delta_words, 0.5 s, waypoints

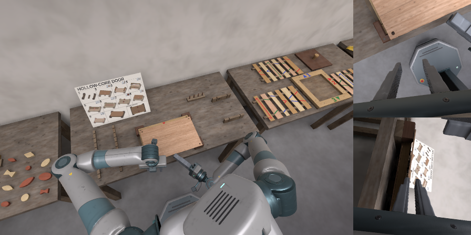R 14 1014 338, -79 1 62, -1 -100 1, 13. L -100 955 244, 0 100 0, 100 0 7, 49. Base. Camera 1904, 2 85 52, 100 -2 0

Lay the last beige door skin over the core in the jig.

R left 11 up 1 away 23 tipaway 0 L right 1 cw 1 B500500500
